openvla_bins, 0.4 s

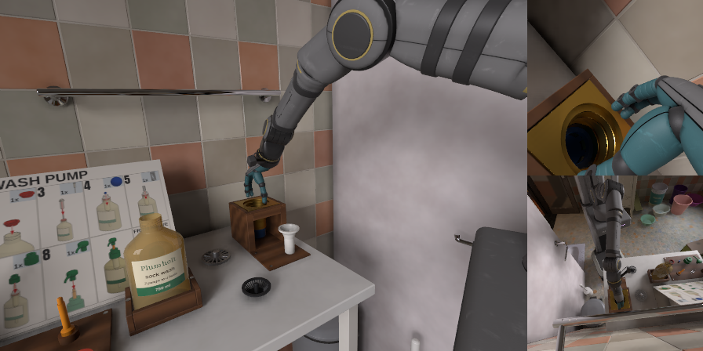R -20 60 725, 7 97 22, -56 -15 82, 70, tips 13 -1 104, 18 81 105, 3 82 105. Base. Camera 338, -7 -98 -20

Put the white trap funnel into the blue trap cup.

162 130 87 129 174 139 221 128 130 128 128 126 128 128 124 129 128 128 128
